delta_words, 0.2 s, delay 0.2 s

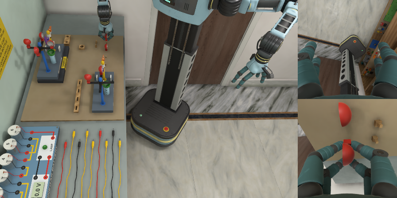R -188 1064 1322, 1 98 20, -100 0 3, 8, tips 18 -12 130, 19 12 130, -19 5 130, -19 -5 130. L 530 815 766, 0 100 0, -95 0 -33, 112, tips 19 66 131, 19 -66 131, -19 -66 131, -19 66 131. Base. Camera 1139, 7 79 61, 100 -8 0

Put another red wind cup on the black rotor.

R right 22 up 45 near 98 cw 17 tipright 1 close 8t500514494i500479489m500480488r500519489 L near 1 tipaway 0 B500500500
